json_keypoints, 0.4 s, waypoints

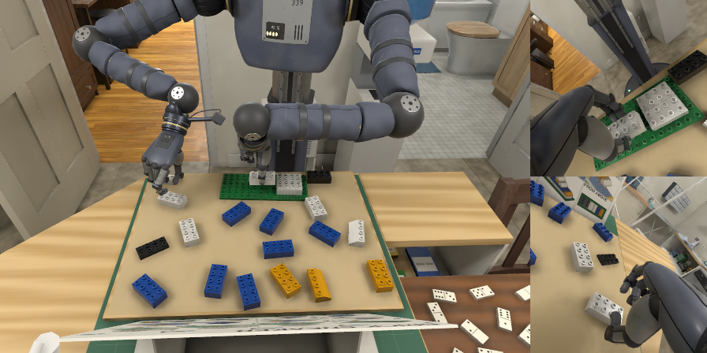R 477 -212 55, 20 -2 -98, 97 -13 20, 19, tips 17 23 106, 17 71 108, 6 43 75, -10 40 66, -21 39 60. L 389 -4 68, 9 5 -99, 97 20 10, 25, tips 15 -26 124, 25 -66 125, 8 -66 125, -10 -42 56, -22 -42 51. Base. Camera 1032 123 618, -75 -14 -65, -20 98 2
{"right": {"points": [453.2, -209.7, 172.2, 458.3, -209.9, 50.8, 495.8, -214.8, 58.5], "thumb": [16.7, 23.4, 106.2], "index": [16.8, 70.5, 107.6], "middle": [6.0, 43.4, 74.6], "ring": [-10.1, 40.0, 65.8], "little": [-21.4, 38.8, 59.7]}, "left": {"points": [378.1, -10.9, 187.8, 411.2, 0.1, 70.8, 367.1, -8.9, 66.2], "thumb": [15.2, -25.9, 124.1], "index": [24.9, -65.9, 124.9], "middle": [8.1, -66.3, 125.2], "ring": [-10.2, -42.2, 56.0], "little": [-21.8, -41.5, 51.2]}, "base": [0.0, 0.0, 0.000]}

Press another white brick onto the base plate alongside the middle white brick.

{"right": {"points": [453.0, -208.6, 172.6, 458.0, -208.8, 51.2, 495.7, -213.8, 58.9], "thumb": [16.5, 23.9, 106.0], "index": [16.7, 70.6, 107.6], "middle": [6.0, 43.4, 74.8], "ring": [-10.5, 40.1, 65.9], "little": [-21.0, 39.7, 59.6]}, "left": {"points": [376.7, -10.2, 172.6, 403.4, -1.3, 55.0, 373.6, -7.3, 51.7], "thumb": [19.3, -63.2, 108.3], "index": [21.6, -47.8, 118.3], "middle": [5.2, -47.4, 116.2], "ring": [-10.6, -42.5, 55.6], "little": [-21.1, -40.6, 52.0]}}
